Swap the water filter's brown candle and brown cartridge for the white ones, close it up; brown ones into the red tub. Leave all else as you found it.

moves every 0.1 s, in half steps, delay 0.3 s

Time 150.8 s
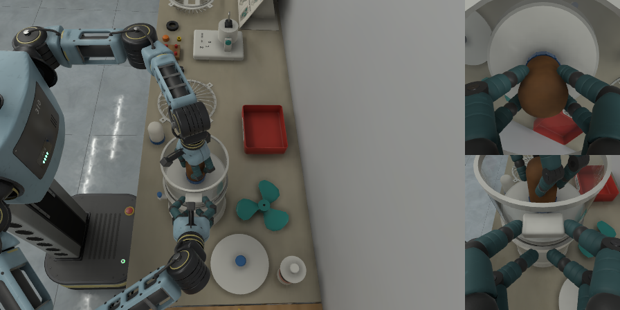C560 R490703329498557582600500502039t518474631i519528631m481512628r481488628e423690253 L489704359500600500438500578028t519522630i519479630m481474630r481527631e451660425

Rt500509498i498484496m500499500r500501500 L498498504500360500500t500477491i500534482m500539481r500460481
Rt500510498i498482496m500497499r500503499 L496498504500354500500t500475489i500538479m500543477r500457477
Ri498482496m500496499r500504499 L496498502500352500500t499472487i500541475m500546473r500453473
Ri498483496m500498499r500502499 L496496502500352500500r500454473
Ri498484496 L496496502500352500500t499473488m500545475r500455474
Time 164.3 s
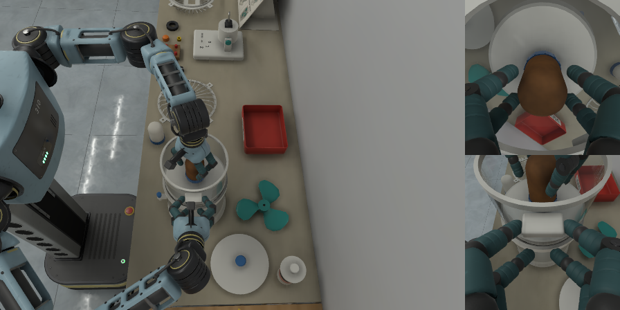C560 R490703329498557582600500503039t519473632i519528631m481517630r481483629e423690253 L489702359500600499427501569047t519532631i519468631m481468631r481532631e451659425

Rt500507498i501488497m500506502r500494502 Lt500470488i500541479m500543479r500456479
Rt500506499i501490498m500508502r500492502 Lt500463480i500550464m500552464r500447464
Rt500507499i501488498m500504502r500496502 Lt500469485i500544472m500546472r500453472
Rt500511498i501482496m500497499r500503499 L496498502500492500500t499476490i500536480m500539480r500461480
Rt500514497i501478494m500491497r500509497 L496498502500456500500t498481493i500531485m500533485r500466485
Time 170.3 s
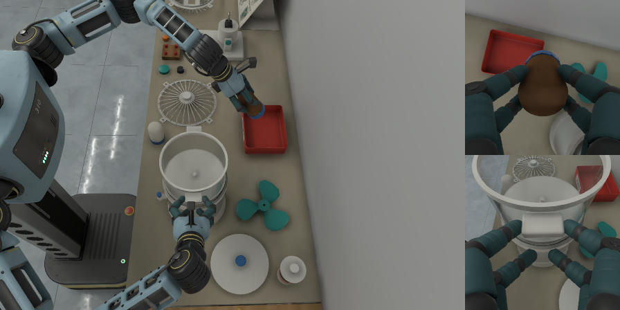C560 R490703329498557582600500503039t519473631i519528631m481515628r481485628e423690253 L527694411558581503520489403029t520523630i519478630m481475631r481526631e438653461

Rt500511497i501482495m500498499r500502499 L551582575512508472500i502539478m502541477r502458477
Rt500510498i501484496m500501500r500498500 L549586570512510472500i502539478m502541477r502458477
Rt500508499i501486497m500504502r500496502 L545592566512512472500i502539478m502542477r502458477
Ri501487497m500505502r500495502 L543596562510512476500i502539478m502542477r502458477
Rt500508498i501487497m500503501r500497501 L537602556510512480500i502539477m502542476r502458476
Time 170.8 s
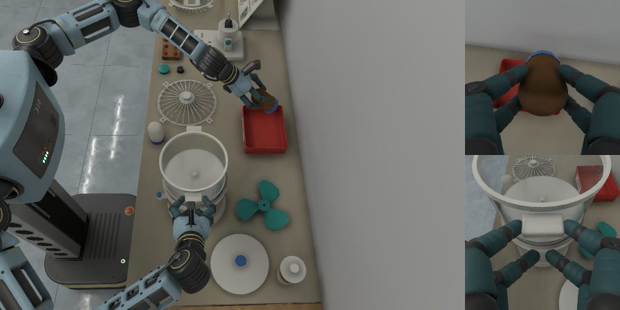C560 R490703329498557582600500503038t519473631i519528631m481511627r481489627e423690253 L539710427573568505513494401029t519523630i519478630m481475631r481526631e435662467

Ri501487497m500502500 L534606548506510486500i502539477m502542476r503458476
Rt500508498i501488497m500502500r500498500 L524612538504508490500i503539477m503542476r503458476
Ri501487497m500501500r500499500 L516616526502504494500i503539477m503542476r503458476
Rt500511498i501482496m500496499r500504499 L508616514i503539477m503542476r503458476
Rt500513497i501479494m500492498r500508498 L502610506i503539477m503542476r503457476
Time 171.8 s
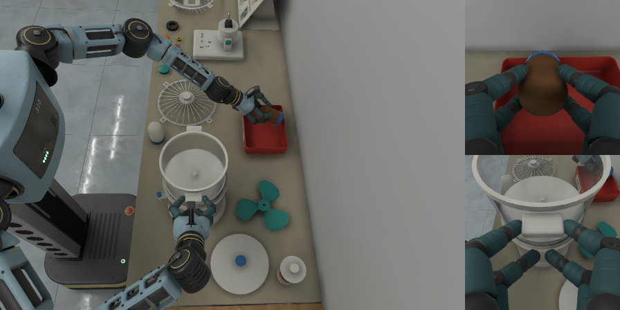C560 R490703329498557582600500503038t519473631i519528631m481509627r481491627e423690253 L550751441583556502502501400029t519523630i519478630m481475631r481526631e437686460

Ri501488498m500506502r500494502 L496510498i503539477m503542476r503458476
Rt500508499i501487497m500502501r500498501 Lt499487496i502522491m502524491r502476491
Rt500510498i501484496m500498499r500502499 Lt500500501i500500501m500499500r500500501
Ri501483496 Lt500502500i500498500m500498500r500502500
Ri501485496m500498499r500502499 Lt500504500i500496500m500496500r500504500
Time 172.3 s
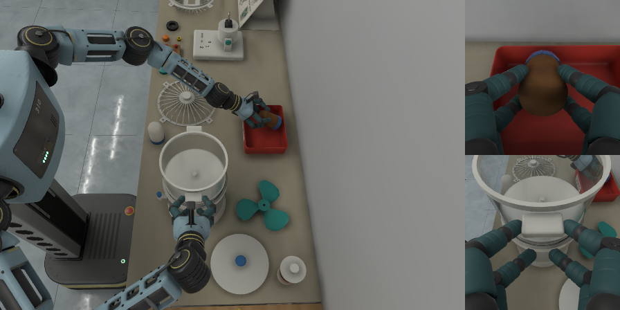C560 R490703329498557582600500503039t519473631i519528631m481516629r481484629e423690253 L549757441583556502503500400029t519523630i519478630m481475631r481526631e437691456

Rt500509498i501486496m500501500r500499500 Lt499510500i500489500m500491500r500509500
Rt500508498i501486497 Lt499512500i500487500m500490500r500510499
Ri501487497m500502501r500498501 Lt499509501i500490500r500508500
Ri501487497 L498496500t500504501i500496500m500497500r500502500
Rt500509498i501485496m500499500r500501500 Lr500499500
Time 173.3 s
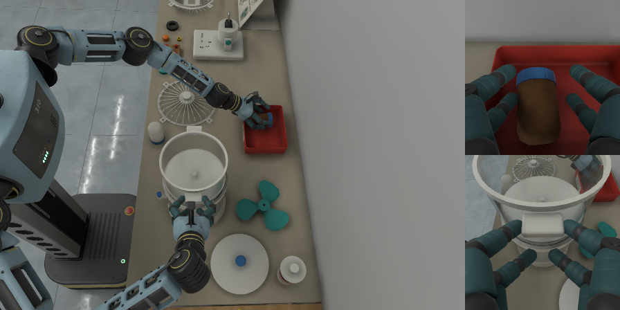C560 R490703329498557582600500503039t519473631i519528631m481514628r481486628e423690253 L549757441583556502503500400056t519536631i519464631m481463631r481537631e437691456

Ri501486497m500502501r500498501 L434432497
Ri501486497 L416422495498496506500
Rt500510498i501485496m500499500r500501500 L404420491496494512500t500502500i500499500m500499500r500501500
Ri501484496 L394430487492488522500
Ri501485496 L386444483490484530500i500498500
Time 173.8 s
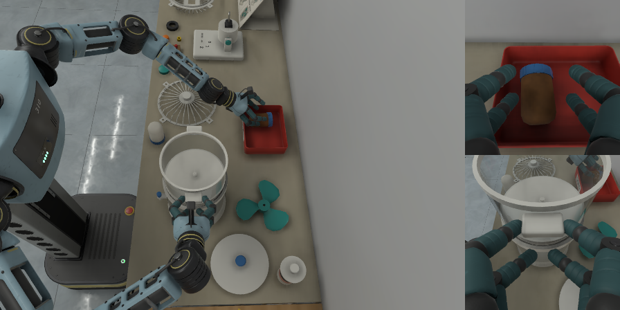C560 R490703329498557582600500503039t519473631i519528631m481514628r481486628e423690253 L542749441583556503503501400056t519536631i519464631m481463631r481537631e433687464

Rt500509498i501485496m500501500r500499500 L378460477488480538500m500499500r500501500e462454540
Rt500508498i501486497 L374474475486480542500e470460530
Ri501487497m500502500r500498500 L374488473486478544500
Ri501487497 L374500471486478544500
Rt500509498i501485496m500499500r500501500 L374506471486478544500
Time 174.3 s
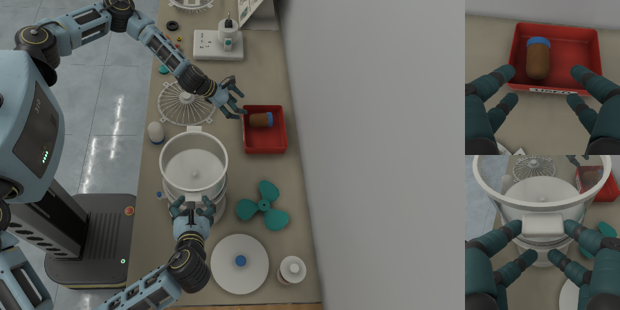C560 R490703329498557582600500503039t519473631i519528631m481514628r481486628e423690253 L521738438572569507513496401059t519538631i519463631m481463631r481537631e423677477

Rt500511497i501482495m500497499r500503499 L374510471486478542500
Rt500512497i501480494m500495498r500505498 L374512473488478542500
Ri501481495m500496499 L374514473488478542500
Ri501482495r500502499 L374514473488476542500
Rt500511497i502483495m500500501 L374512473488476542500
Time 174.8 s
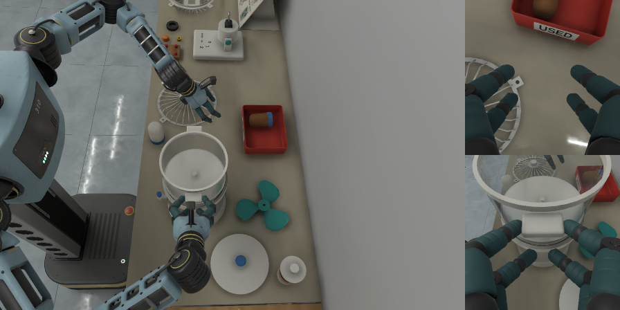C560 R490703329498557582600500503039t519473631i519528631m481514628r481486628e424690253 L496738433549587508530492405059t519538631i519462631m481463631r481538631e417673482

Rt500510498i502484496m500502501r500498501 L374510473488476542500
Rt500509498i502485496m500503501r500497501 L374508475488478542500e484494508
Ri502486497m500503501r500496502 L376504477488478540500
Rt500508499i502486497m500503501 L380500477490480536500
Ri502486497 L398498481492484530500
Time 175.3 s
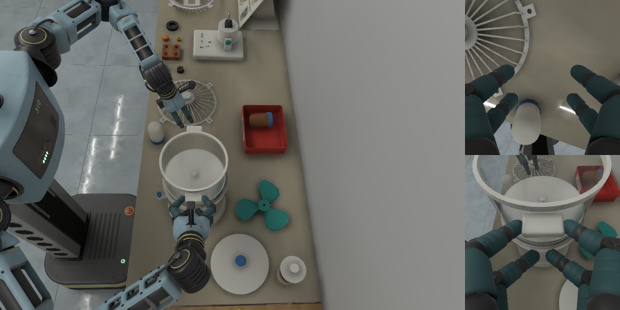C560 R490703329498557582600500503039t519473631i519528631m481512628r481488627e424690253 L470741428523597506546494411059t519538631i519462631m481463631r481538631e413673484

Rt500509498i502485496m500501500 L420498485494488522500
Ri502486497 L450498492
Rt500508498i502487497m500502500r500499500 L474498496498496508500
Ri502488497r500498500
Ri502487497
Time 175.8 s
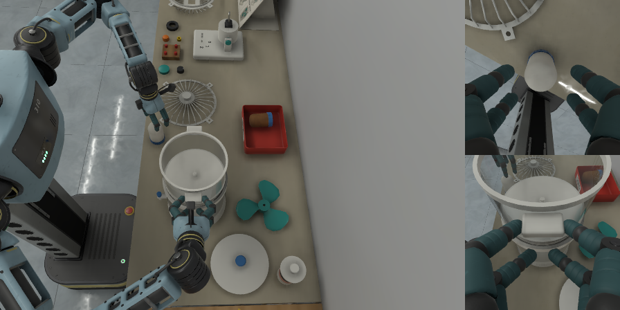C560 R490703329498557582600500503039t519473632i519528631m481515629r481485629e424690253 L450741424503600501557499418059t519538631i519462631m481463631r481538631e408672486

Ri502486497m500499500r500501500
Rt500510498i502483496m500496499r500504499
Rt500512497i502481495m500494498r500506498
Rt500511497i502482495m500496498r500504498 L498500498
Rt500510498i502483496m500499500r500501500 L498502498
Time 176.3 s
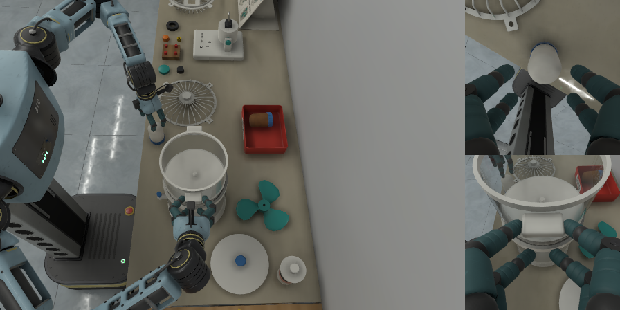C560 R490703329498557582600500503039t519473631i519528631m481515629r481485629e424690253 L448741423500600501557500418059t519538631i519462631m481463631r481538631e408672487

Rt500509498i502485496m500502501r500498501
Rt500508498i502486496m500504501r500496501
Ri502487497m500504501r500496501 L498500498
Rt500507498i502488497
Rt500509498i502485496m500499500r500501500
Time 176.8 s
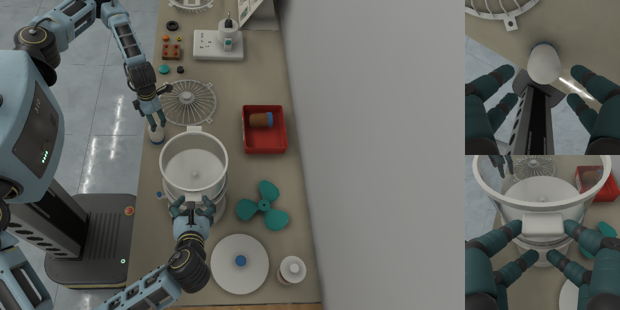C560 R490703329498557582600500503039t519473631i519528631m481513628r481487628e424690253 L448741423500600501558501418059t519538631i519462631m481463631r481538631e408672487

Rt500512497i502480494m500495498r500505498
R498498500t500515496i502477493m500491497r500509497 L500506500
Rt500514496i502478493m500493497r500507497 L502522500
Rt500513497i502479494m500497499r500503499 L502544500498500500500
Rt500512498i502481495m500502501r500498501 L502564500
Rt500510498i502484496m500505502r500495502 L500572500
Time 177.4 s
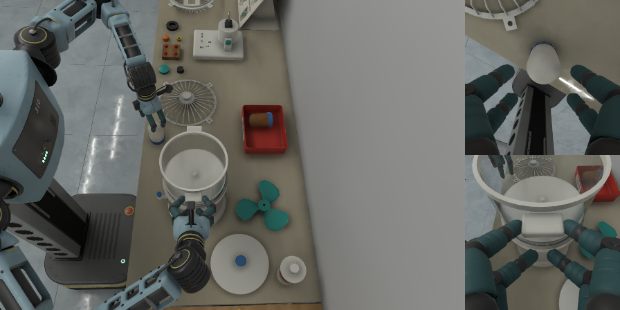C560 R490703329498557582600500503038t519473631i519528631m481511627r481488627e424690253 L448742423500600501558501418059t519538631i519462631m481463631r481538631e408672486

Rt500509498i502485496m500506502r500494502 L498566500
Rt500508498i502487497m500506502r500494502 L498548500t500488500i500512500m500512500r500488500
Rt500507499i502488498m500505502r500495502 L498528500
Rt500510498i502485496m500500501r500499500 L498514500t500488500i500512500m500512500r500488500
Rt500511497i502482495m500497499r500503499 Lt500496499i500506499m500506499r500494499
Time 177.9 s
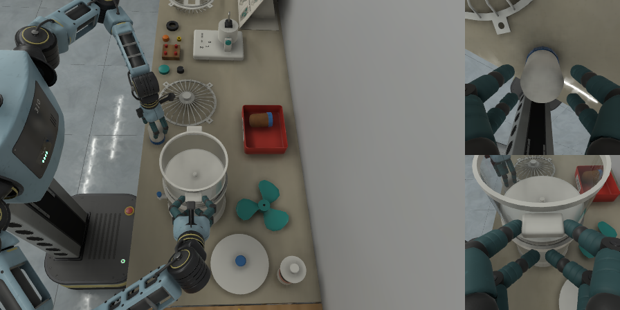C560 R490703329498558582600500503039t519473631i519528631m481512628r481487628e424690253 L448754423499600500557500418059t519537631i519462631m481463631r481537631e410677485

Ri502482495m500496498 L498504500t500486495i500523492m500524492r500477492
Ri502483496m500497499 Lt500474489i500539481m500541480r500460480
Rt500510498i502483496m500499500r500501500 Lt500471486i500543475m500545474r500455474
Ri502483496 Lt499470486i500544474m500546472r500454472
Ri502484496m500501500r500499500 Lt499468484i500546470m500549468r500451468
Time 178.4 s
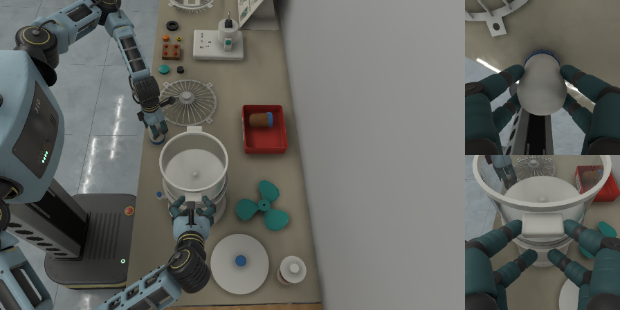C560 R490703329498557582600500503039t519473631i519528631m481513628r481487628e424690253 L448757423500600500557500418035t519525630i519474630m481473631r481527631e411677485

Rt500509498i502485496m500502500 Lt499469484
Ri502486497m500503501r500497501 L498498500t499470485m500548469r500452469
Ri502486497r500498501 L498486500i500545471
Rt500510498i502483496m500499500r500501500 L498470500
Rt500511498i502482495m500498499 L498436500t498475489i500539478m500542476r500458476
Ri502482495 L500406496500498500500t498480493i500533485m500536483r500464483
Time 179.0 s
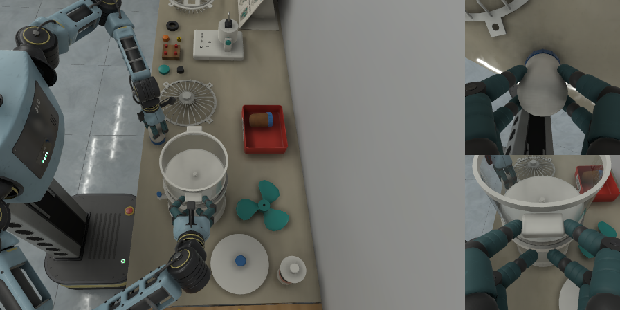C560 R490703329498557582600500503039t519473631i519528631m481514628r481486628e424690253 L448757423500600500557500418030t520522629i519477630m481475630r481525630e411677485

Rt500510498i502483496 L504376492t498478492i500535483m500538481r500462481e498458506
Ri502484496m500501500r500499500 L508362484500496500500t499474489i500540478m500543476r500457476
Rt500509498i502485496m500502501 L512356476500492500500t499471486i500544473m500547471r500454471
Rt500508498i502486497m500503501r500497501 L518354466500488500500t499469485i500545471m500548469r500452469
Ri502487497 L522356458500482500500t499470485
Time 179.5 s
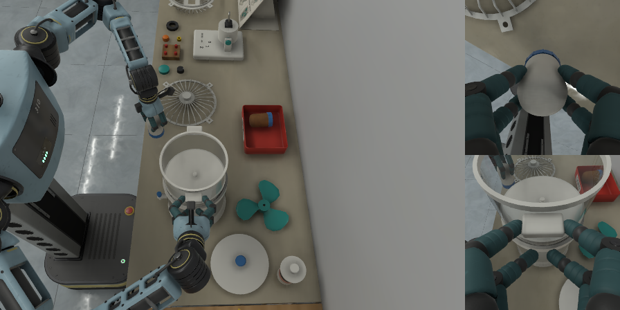C560 R490703329498557582600500503039t519473631i519528631m481512628r481487628e424690253 L449741422500600500558500419031t519523629i519476630m481474630r481525630e409673486

Ri502486497 L528360450500478500500
Rt500509498i502485496m500499500r500501500 L533364444500478500500
Rt500510498i502483496m500497500r500503499 L537368436500478500500e577442443
Rt500511498i502482495m500497499r500504499 L541372428500482500500
Ri502483495r500503499 L545378422500486500500
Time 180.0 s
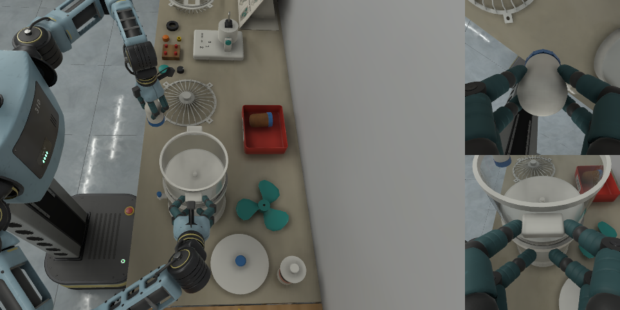C560 R490703329498557582600500503039t519473631i519528631m481515628r481485629e424690253 L454713415501600500566499425030t520523629i519477630m481475630r481525630e416665483

Rt500510498i502484496m500500499r500500499 L549386414
Rt500508498i502486497m500503501r500497501 L553394409498498500500e567436405
Rt500507498i502488497m500505501r500495501 L557402405498502500500e557428397
Ri502488498m500504502r500495502 L561410399498504500500t499471487i501544472r501453470e545422388
Rt500508499i502487497m500501501r500498501 L565420395500504498500e537424378
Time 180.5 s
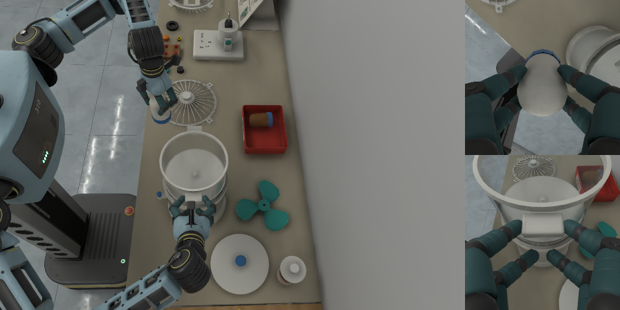C560 R490703329498558582600500503039t519473632i519528631m481512628r481488628e424690253 L463689400500600500574500433030t520522629i519477630m481475630r481525630e431654470

Rt500511498i502482495m500496499r500504499 L569430391e531438368
Rt500513497i502478494m500492497r500509497 L573442387
Ri502480495m500494498r500507498 L573460385i501544472m501547470r501453470
Rt500510497i502483495m500499499r500501499 L569486393
Rt500508498i502486496m500504501r500495501 L559518409498498498500
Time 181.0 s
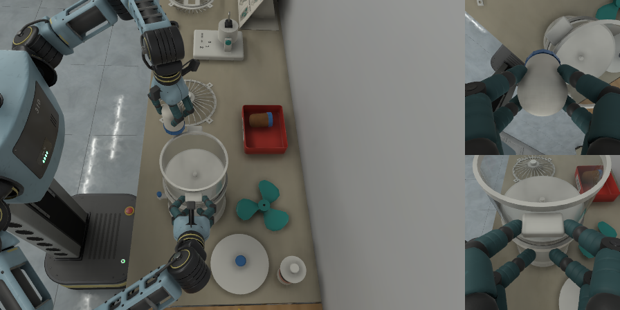C560 R490703329498557582600500503039t519473632i519528631m481514629r481485629e424690253 L476672379499600500573501431030t520522629i519477630m481475630r481525630e441639447

Rt500507498i502489497m500507502r500492502 L541558436
Rt500506499i502490498m500507502r500493502 L524592464
Rt500509499i502485497m500501501r500499501 L512616486
Rt500512497i502480494m500494498r500506498 L504628498
Rt500515496i502476493m500489496r500511496 L500612502
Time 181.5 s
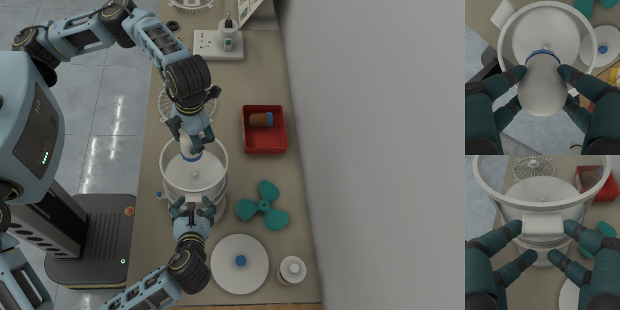C560 R490703329498557582600500503039t519473631i519528631m481515628r481485628e424690253 L488673360499600500573501432030t520522629i519477630m481475630r481525630e445638421

Rt500514496i502479494m500493497r500507497 L498586504t498472487i501544472m501546470r501454470
Rt500512497i502481495m500499500r500501500 L496550504i501544472m501546470r501454470
Rt500509498i502485496m500505502r500495502 L496526504i501544472m501547470r501453470
Rt500507498i502488497m500508503r500492503 Li501544472m501547469r501453470
Rt500506499i502490498m500509503r500491503 Lt499471487i501544472m501547469r501453470
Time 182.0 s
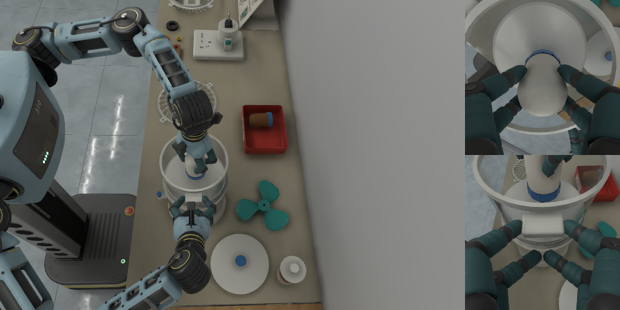C560 R490703329498557582600500503038t519474631i519528631m481508626r481491626e423690253 L489695358499600500573500432030t520523629i519477630m481475630r481525630e448647423

Ri502490498 Li501544472m501547469r501453470
Rt500509498i502485497m500499500r500501500 Li501544472m501547469r501453470
Rt500512497i502481495m500493498r500507498 Li501544472m501547469r501453470
Rt500514497i502478494m500490497r500510497 Li501544472m501547469r501453470
Ri502480494m500493497r500507497 L496496504i501544472m501547469r501453470
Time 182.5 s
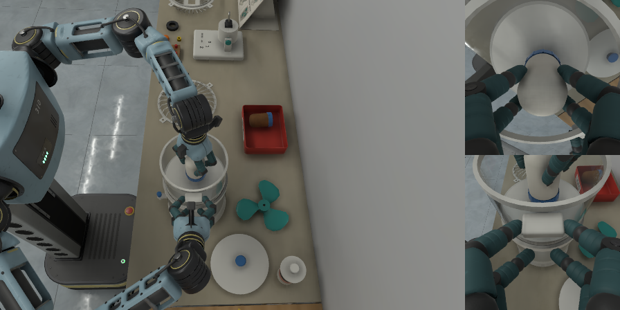C560 R490703329498557582600500503039t519473631i519528631m481517629r481482630e423690253 L489698359500600499573500432030t520523629i519477630m481475630r481525630e449649424

Rt500511497i502482495m500499499r500501499 Li501544472m501547469r501453470
Rt500509498i502485496m500505501r500495501 Lt498472487i501544472m501547469r501453470
Rt500507499i502488498m500508503r500492503 Li501544472m501547469r501453470
Rt500506499i502490498m500508503r500492503 Li501544472m501547469r501453470
Ri502489498m500505502r500495502 Lt499471487i501544471m501547469r501453469
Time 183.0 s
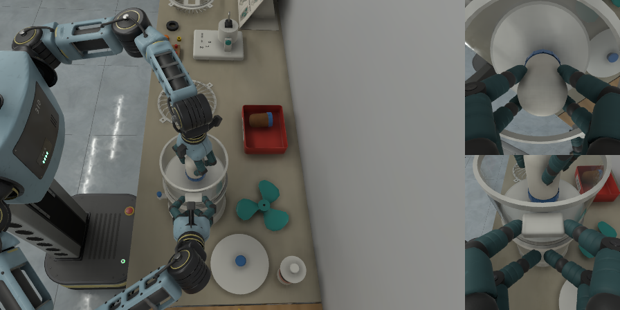C560 R490703329498557582600500503038t519474631i519528631m481509627r481490627e424690253 L489697359500600499573500432030t520523629i519477630m481475630r481525630e449649424

Rt500508498i502487497m500501500r500499500 Li501545471m501548468r501453469
Ri502486497m500498499r500502499 L496488506i501545471m501548468r501453469
Rt500509498i502484496m500497499r500504499 L494472512i502545471m501548468r501453469
Rt500510498i502483496m500496499r500504499 L494462514i502544471m501547468r502453469
Ri502483496 L494460510500502500500i502544471m502547469r502453469
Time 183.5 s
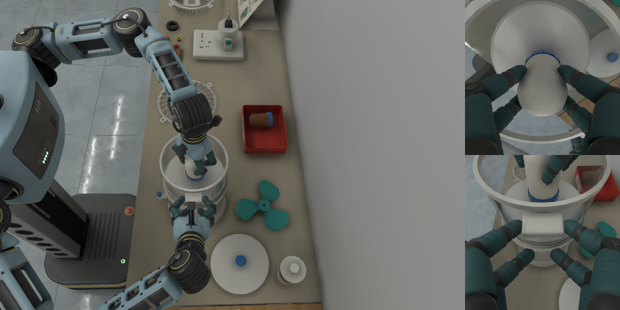C560 R490703329498557582600500503039t519473631i519528631m481517629r481483629e424690253 L489697359500600499573500432030t520523629i519477630m481475630r481525630e449649424

Ri502484496 L496482504i502544472m502547469r502453470
Rt500509498i502485497m500501500r500499500 L498520498i502544472m502547469r502453470
Rt500508498i502487497m500503500r500497500 L498546496500500498500i502544472m502547469r502453470
Rt500507499i502488498m500504501r500496501 L498554498t498472488i502544472m502547469r502453470
Rt500506499i502489498m500504501 L498544500i502544472m502547469r502453470
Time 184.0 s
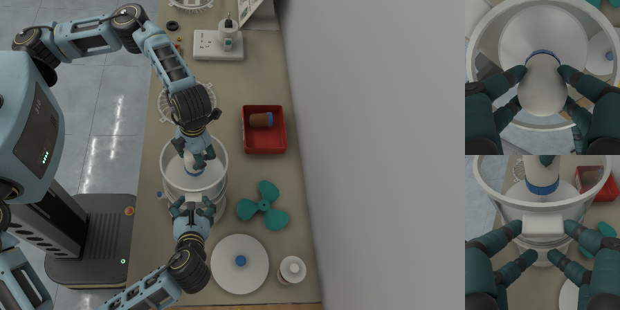C560 R490703329498557582600500503039t519473631i519528631m481513628r481487628e423690253 L489692360500600500573500431030t520523629i519477630m481475630r481525630e448646425

Rt500508498i502486497m500499500r500501500 L498530502i502544472m502547469r502453470
Rt500510498i502484496m500497499r500503499 L498518502500524500500i502544472m502547469r502453469
Ri502483496m500496499r500504499 L496508504500566500500i502544472m502547469r502453469
Ri502483496 L498504502500606500500i502544472m502547469r502453470
Ri502485496m500499500r500501500 L498500502500632498500i502544472m502547469r502453470
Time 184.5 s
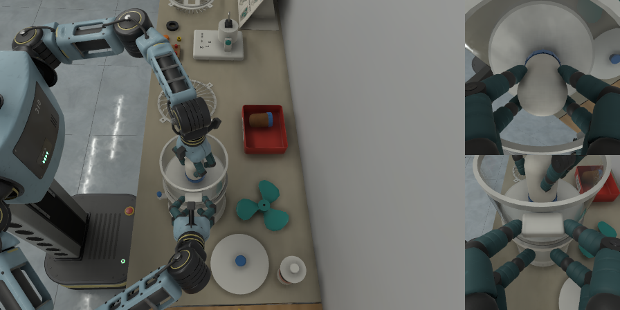C560 R490703329498557582600500503039t519473631i519528631m481516629r481484629e424690253 L489701359500600500572500431030t519523629i519477630m481475630r481525630e449650425

Rt500509498i502486496m500501500r500498500 L496500502500642498500i502544472m502547469r502453470
Rt500508498i502488497m500503501r500497501 L496500502498646498500i502544472m502547469r502453470
Rt500507498i502489497m500504501r500496501 L496500502498646500500i502544472m502547469r502453470
Ri502488498 L496500502498646500500i502544472m502547469r502453470
Rt500509498i502486497m500499500r500501500 L498502502500646500500i502544472m502547469r502453470
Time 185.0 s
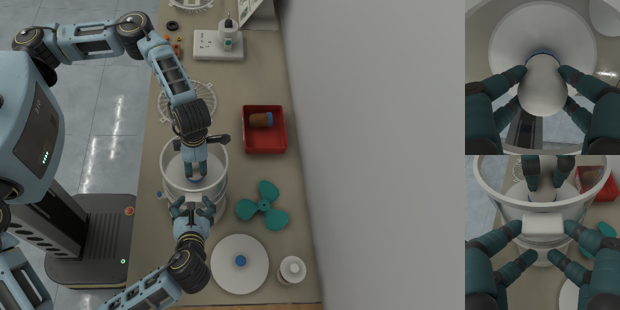C560 R490703329498557582600500503039t519473632i519528631m481514628r481486628e423690253 L489702359500600500505500400030t519523629i519477630m481475630r481525630e450652425

Rt500512497i502482495m500494498r500506498 L498500504498646500500i502544472m502547469r502453470
Rt500514497i502478494m500491497r500509497 L498500504498648500500i502544472m502547469r502453470
Ri502479493r500507497 L498502504498648500500i502544472m502547469r502453470
Rt500512497i502481494m500498499r500502499 L498502504498646500500i502543472m502547469r502453470e500502500
Rt500510498i502484496m500503501r500497501 L498500504498646500500i502543472m502546469r502453470
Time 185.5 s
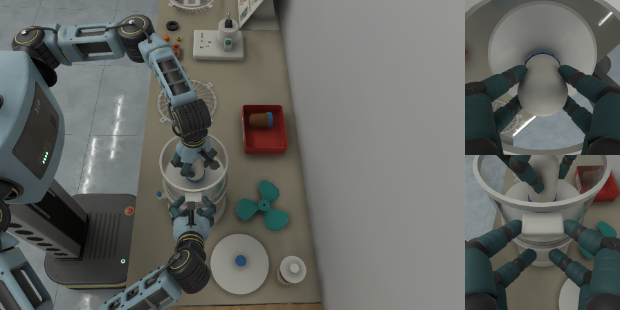C560 R490703329498557582600500503038t519473631i519528631m481512628r481488628e424690253 L489702359499600500413500451030t519523630i519477630m481475630r481525630e450655425

Rt500508498i502487497m500507502r500493502 L498500504500646500500i502543472m502547469r502453470
Rt500506499i502489498m500509503r500492503 L498502504500646500500i502543472m502547469r502453470
Ri502490498r500493502 L498500504500622500500i502544472m502547469r502453470
Rt500508498i502486497m500501501r500499501 L498500502500580502500i502544472m502547469r502453470
Rt500511498i502483496m500495499r500504499 Li502544472m502547469r502453470
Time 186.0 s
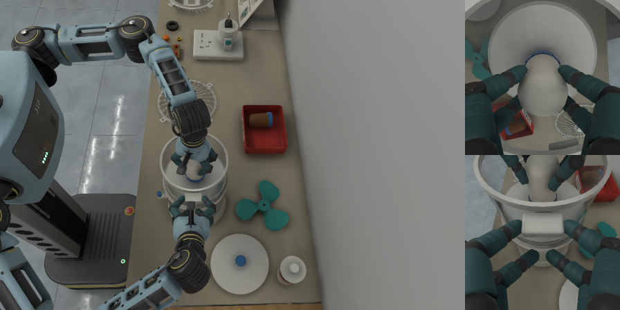C560 R490703329498557582600500503039t519473631i519528631m481513628r481487628e424690253 L489702359500600500408500539030t519523630i519477630m481475630r481525630e450655425

Rt500513496i502480494m500492497r500508497 Li502544472m502547469r502453470
Rt499513497i502481495r500506498 Li502543472m502547469r502453469
Rt499511497i502483495m500499499r500501499 Li502543472m502547469r502453469
Rt500508498i502486496m500504501r500496501 L498502502t499478492i502535482m502538480r502462480
Rt500507498i502488497m500507502r500494502 L498502502500504500500t500492498i501513496m501514496r501486496
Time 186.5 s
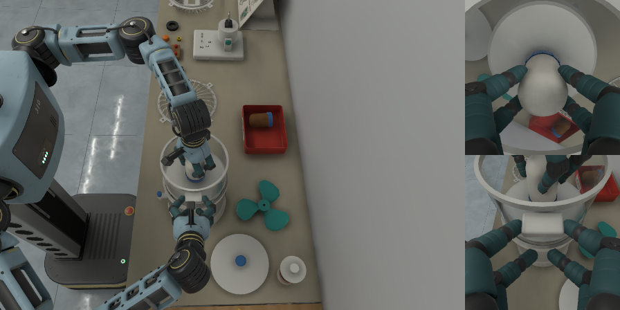C560 R490703329498557582600500503038t519473631i519528631m481512628r481488628e424690253 L489702359500600500434499575030t519523630i519477630m481475630r481525630e450656425

Rt500507499i502489498m500506502r500494502 L498502502500500500500t500501500i500499500m500499500r500501500
Rt500509498i502485496m500501500r500499500 L498502502500460500500t500503500i500497500m500497500r500503500
Rt500512497i502481495m500494498r500505498 L498502502500414500500t499505500i500496500m500495500r500504500
Rt500514496i502479494m500492497r500508497 L498502502500376500500t499508501i500492501m500493501r500507501
Ri502479494 L498500504500358500500t499508501i500491501m500493501r500507501
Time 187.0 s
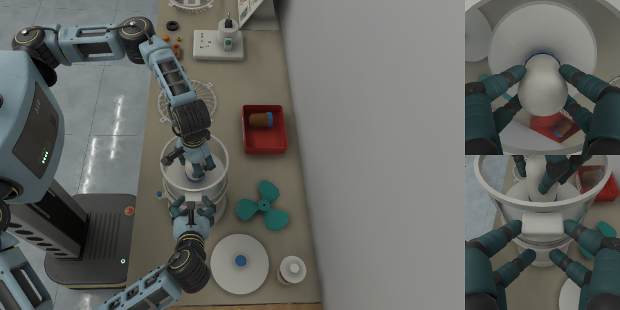C560 R490703329498557582600500503039t519473631i519528631m481516629r481484629e424690253 L489702359500600500434500575034t520525630i519475630m481473630r481527630e450656425

Rt500513497i502480494m500497499r500503499 L498498504498352500500t500505501i500494501m500496501r500503501
Rt500511498i502482495m500501501r500499501 L496498502498350500500m500499500
Rt500510498i502484496m500504502r500496502 L496498502500350500500
Rt500509498i502486496m500505502r500495502 L496498502500350500500
Rt500508498i502488497m500506502r500494502 L498498502500350500500
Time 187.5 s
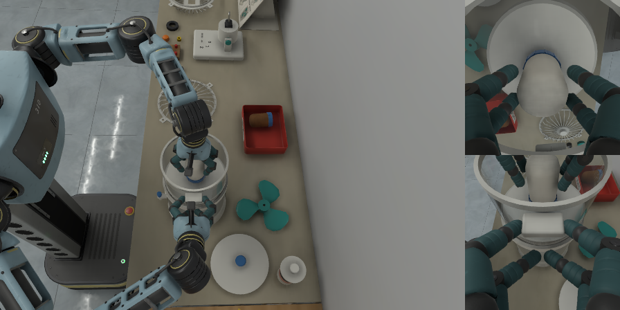C560 R490703329498557582600500503038t519473631i519528631m481509626r481491626e424690253 L489703359500600500400500500052t519534631i519466631m481466631r481534631e450655425

Rt500507499i502489498m500506502r500494502 L498500502500350500500
Ri502488498m500503501r500497501 L498500502500350500500
Rt500509498i502484496m500499499r500502499 L498500502500350500500e498486496
Ri502484496m500497499 L498498502502350500500
Ri502485496 L498498502502350500500
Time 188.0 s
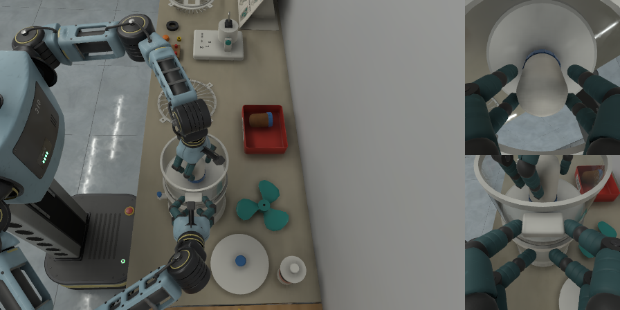C560 R490703329498557582600500503039t519473631i519529631m481516629r481484629e423690253 L489703359500600499449499414052t519534631i519466631m481466631r481534631e450654426

Ri502485496m500499500r500501500 L496498502500350498500
Ri502485496 L496498502500350498500
Ri502486496m500501500r500499500 L496498504500350500500
Ri502486497 L498500504500350500500
Rt500508498i502486497r500499500 L498498502500350500500
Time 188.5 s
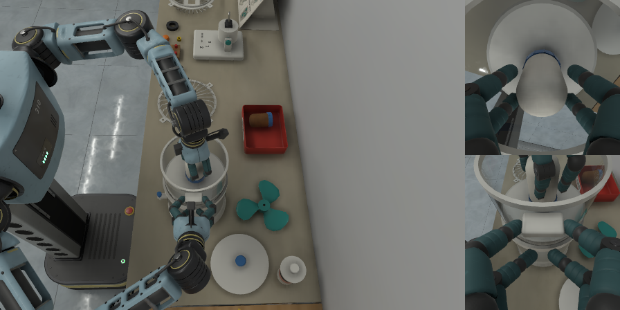C560 R490703329498557582600500503039t519473631i519528631m481514628r481486628e424690253 L489702359501600500557499418052t519534631i519466631m481466631r481534631e449651425

Ri502486497 L498498502500350500500
Rt500509498i502485496 L498498502500350500500
Rt500510498i502484496m500498500r500502500 L498500502500350500500
Rt500511497i502482495m500497499r500503499 L498500502500350500500
Ri502482495 L496500502500350500500
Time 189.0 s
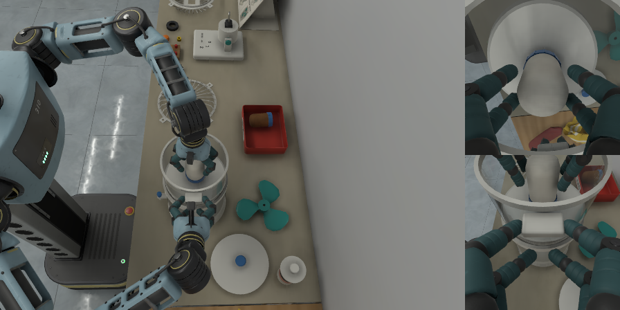C560 R490703329498557582600500503039t519473631i519528631m481515628r481485628e424690253 L489702359500600500600500507052t519534631i519466631m481466631r481534631e449649425

Rt500510498i502483496m500499500r500501500 L496498502500350500500
Ri502484496r500499500 L496498502500350500500e494480492
Ri502484496m500501501 L498498502500350500500
Rt500509498i502485497m500502501r500498501 L498498502500358500500t500494500i500506500m500506500r500494500
Rt500508498i502486497r500498501 L498498502500400500500t500496499r500494499
